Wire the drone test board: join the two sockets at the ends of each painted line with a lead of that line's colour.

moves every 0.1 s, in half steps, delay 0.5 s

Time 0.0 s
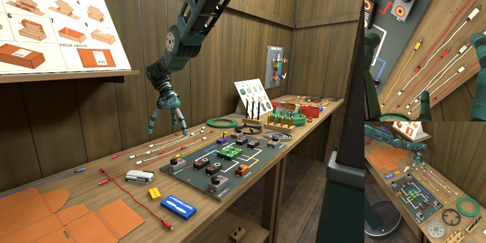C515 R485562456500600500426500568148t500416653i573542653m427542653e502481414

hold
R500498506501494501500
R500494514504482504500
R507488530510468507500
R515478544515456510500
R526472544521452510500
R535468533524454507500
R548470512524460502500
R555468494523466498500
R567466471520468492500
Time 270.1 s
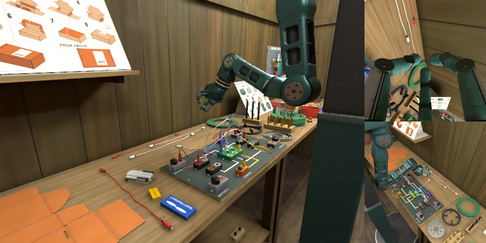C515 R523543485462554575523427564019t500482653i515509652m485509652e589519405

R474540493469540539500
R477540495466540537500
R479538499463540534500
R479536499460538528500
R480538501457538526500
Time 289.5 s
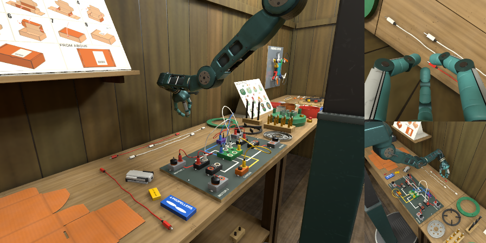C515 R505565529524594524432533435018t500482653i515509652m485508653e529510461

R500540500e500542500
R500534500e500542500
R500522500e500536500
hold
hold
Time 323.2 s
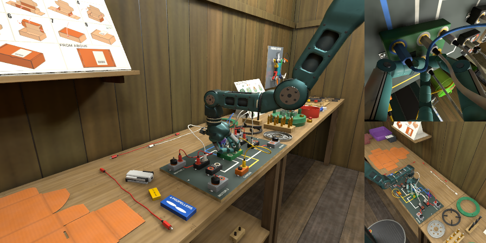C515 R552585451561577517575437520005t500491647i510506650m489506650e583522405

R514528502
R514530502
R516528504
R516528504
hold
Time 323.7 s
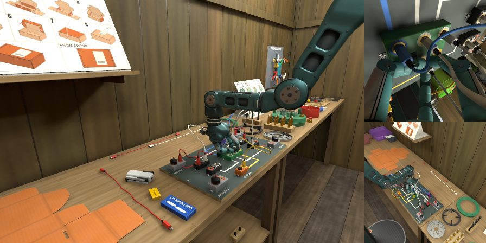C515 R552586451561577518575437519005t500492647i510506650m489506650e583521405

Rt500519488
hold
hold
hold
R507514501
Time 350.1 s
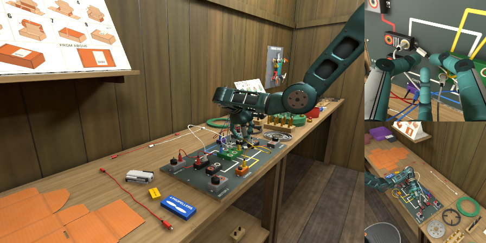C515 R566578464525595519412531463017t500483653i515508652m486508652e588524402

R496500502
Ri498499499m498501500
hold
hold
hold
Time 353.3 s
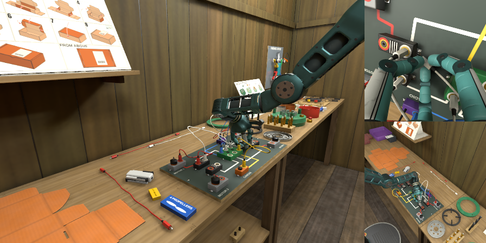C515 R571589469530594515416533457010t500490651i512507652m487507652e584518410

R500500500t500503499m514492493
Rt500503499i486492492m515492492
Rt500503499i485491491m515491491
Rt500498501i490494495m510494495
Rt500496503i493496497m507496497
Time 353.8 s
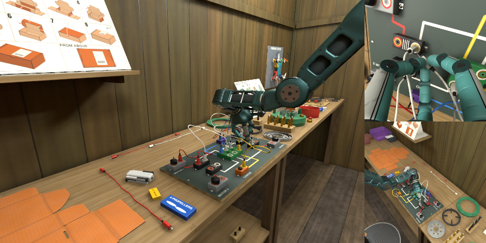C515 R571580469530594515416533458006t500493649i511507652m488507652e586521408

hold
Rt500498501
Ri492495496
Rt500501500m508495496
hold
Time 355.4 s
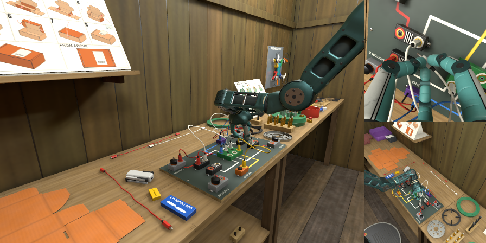C515 R570581471527594520425533443006t500493650i512507653m488507653e588523405

R500524500
R500522500
R500520500
R500514500t500497500i495497497m505497497
Rt500492502i501500499m500500499
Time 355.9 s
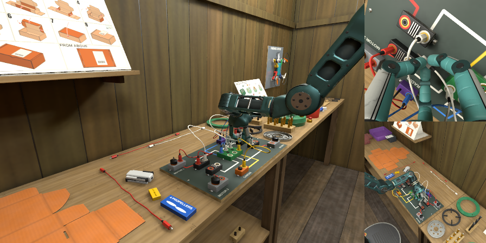C515 R569584473523594524436533431006t500493650i512507653m488507653e591525402

Rt500489502i505503500m496502500
Rt500490502i505503500m496503500
Rt500493501m496502500
Rt500495501m498501500
hold
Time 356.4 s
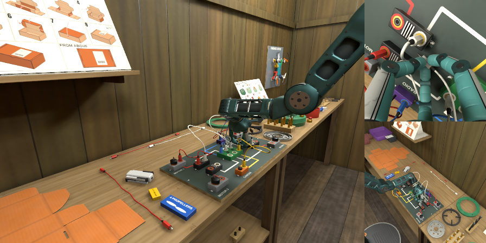C515 R569589473523594524436533431008t500491650i512507653m488507653e591525403

R500498500
R500490500
R499480499t500503500i498499500m502499500
R485472489500502500500t500504498i496497498m504498498
R468466479500504500500t500510495i488493494m512493494
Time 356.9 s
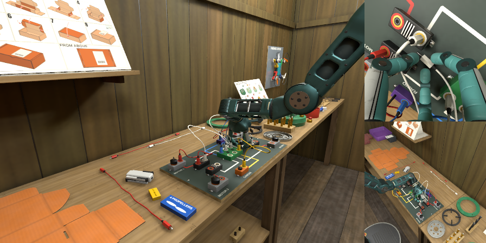C515 R569589473523594524436533431024t500479653i517510653m483510652e591525403

R459462473500506500500t500503499i497498499m502499499
R461464475500506500500t500506498i494496497m506497497
R475476483500504500500t500509496i490494494m510494494
R490490493500502500500t500497502i503502502m497502502
Ri508505505m492505505
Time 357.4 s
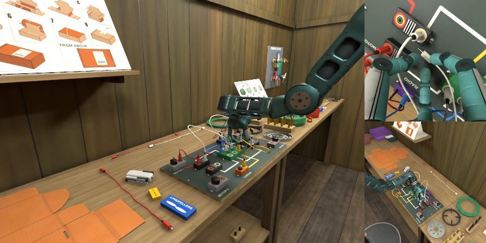C515 R567585472523594524435533431018t500482652i514508652m486508651e591525402

hold
Rt500495501i507504502m494504502
Rt500494500i507504500m494504500
Rt500495500i505503500m495503500
hold
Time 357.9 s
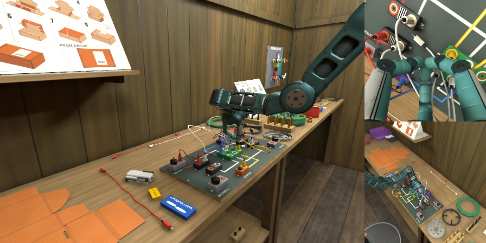C515 R560579467524594524433534434006t500487650i509505649m491505649e586523401

Rt500503500i497499500m502499500
Rt500504500i496498500m504498500
Rt500504500i496498500
Rt500506497i492495496m508495496
Rt500501500i499499500m501499500
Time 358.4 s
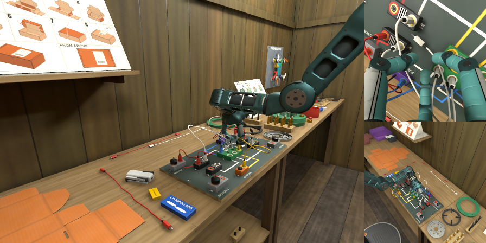C515 R560579467524594523433533434028t500478652i519511652m481511652e586523401

Rt500504498i494496497m506497497
Rt500509497i488493494m511493494
Rt500499500i500500501m500500501
Rt500495503i507504504m494504504
hold
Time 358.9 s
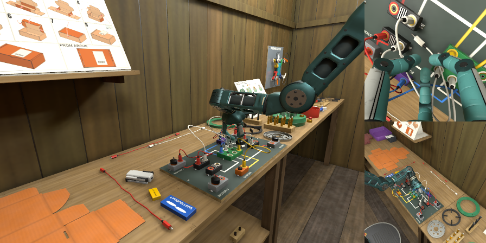C515 R560579467524594523433533434014t500484651i513507651m487507650e586523401

hold
hold
hold
hold
hold
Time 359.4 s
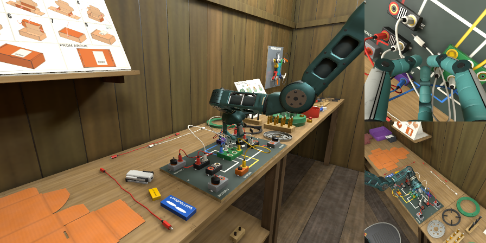C515 R560579467524594523433533434013t500484652i512507652m488507651e586523401

hold
R525532512500512500500
R546560524500520500500
R540560521500516500500
R517538511
R503520503
R500512500
R503506503
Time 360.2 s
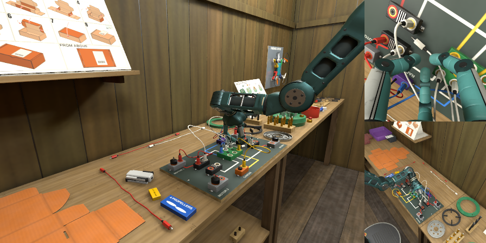C515 R563583469525594522430534437018t500483653i515508653m485508652e586523402

R506508505
R509508508
R509506508i497498500m502499500
R509506505i496498500m504498500
R507506504i501500500m504498500
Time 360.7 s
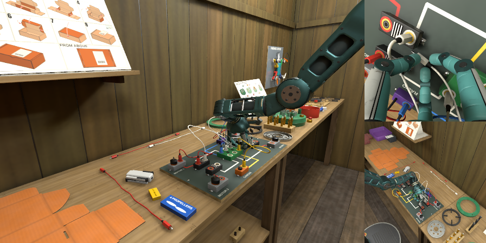C515 R567590471526594521427534441018t500482653i515509653m485508652e586521406

R507508504t500506498i492496496m508496496
R509508502t500507497i491495495m509495495
R507504501t500507497i489494495m509495495
R504502501t500507497i489494494m510494494
R503496500t500508497i488493494m511494494
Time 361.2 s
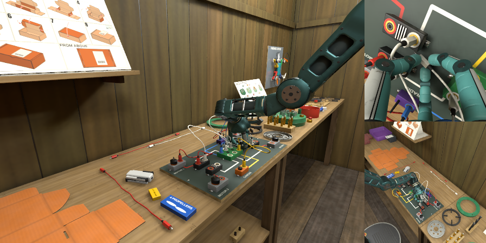C515 R568590472526594522427534441015t500484652i513507653m487508653e586521407

R503488500t500509496i487493493m512493493
R503476500i486492492m513493492
R500464500t500509496i485491492m514492492
R500456500t500508496i484491491m515491491
R500456500500502500500t500509495i483490490m516491490
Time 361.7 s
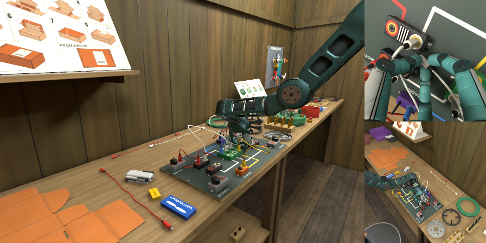C515 R569590473526594521427534441012t500486651i512507652m488507652e587521407

R500470500t500510495i482490489m517490489
Ri481489488m518489488
Rt500511494i480489487m519489488
Rt500512494i479488487m520488487
Rt500512493i479488486m521488486
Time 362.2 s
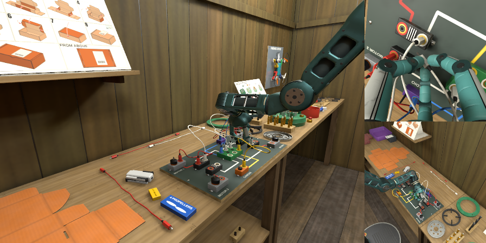C515 R570582473526594521427533440008t500489650i511507652m489507652e589523405

R500490500t500513492i478487484m522487485e501490499
R500476500t500514492i477486484m523487484e501476499
R500458500t500515492i476486483m524486484e501464499
R501448499t500515491i475486482m525486482e503460497
R501448499t500516491i474485481e501458499
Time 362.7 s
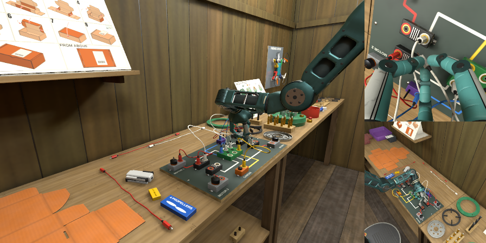C515 R570580473526594521427534441007t500490650i511506652m489506651e589523405

R500454500t500517490i473485480m526485480e501456499
R500458500t500517489i472484479m527484479e500456500
R499458501e500456500
R500464500t500518488i471483477m529483477e500458500
R500476500t500519488i470483476e499460501
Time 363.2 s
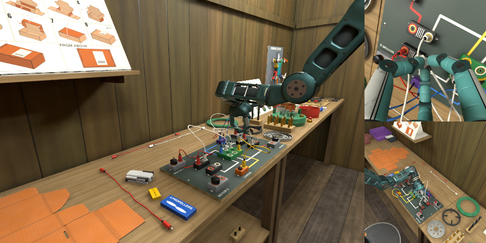C515 R570570473526594521426533441007t500490650i511506652m489506651e589517405

Rt500519487i469482475m530483475
Rt500520487i468482474m531482475
Rt500521486i468481473m532482473
Ri467481472
Rt500522485i466481471m533481471
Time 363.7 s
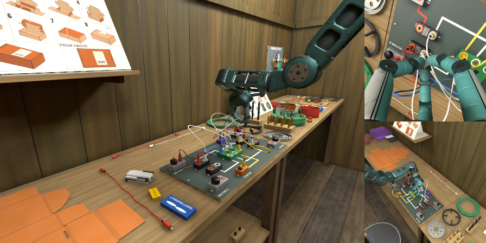C515 R570560473526594521427534441006t500491650i511506652m489506651e589506405

Ri466480469m534481470
R503500494498506509500t500523484i465480469m535480469
R507504487495514517500t500524483i464480467m535480468
R508506483492518523500i464479466m536479467
R509506481492520523500t500525482i463479465m536479466
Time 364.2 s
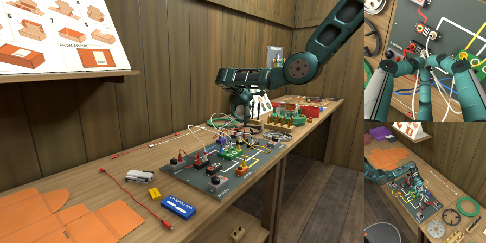C515 R570560473526594521427534441006t500491649i511506651m489506651e589503405

R509506481492520523500
R508506483494522524500
R508506483493520526500
R509506484491520524500
R511506483492520523500
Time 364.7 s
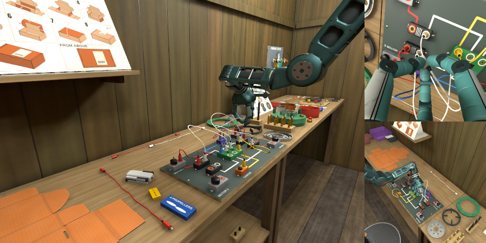C515 R570561470516597515418522447006t500491649i511506651m489506651e592504404

R509506481492520523500
R501506479491520524500
R488504478491522524500
R481504477493522526500
R479504475493522526500
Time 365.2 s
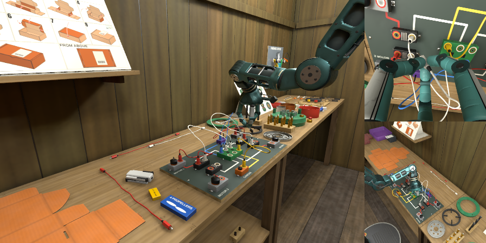C515 R572562465497600508407500463005t500492649i511506651m489506651e598507403

R479504475493520526500
R479502475491520524500
R481502477491520524500
R478504477491520524500
R472510480494518521500i463479464m537479465
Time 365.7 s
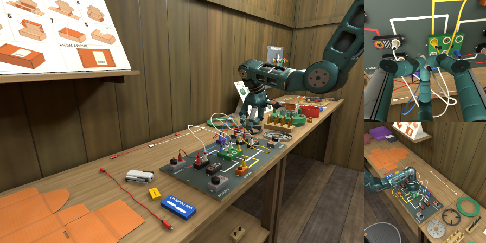C515 R570564460476597504404477482005t500492649i510506651m489506651e603510400

R465514484496512516500
R461516486496508510500
R460516488498508509500
R470522491
R488532495
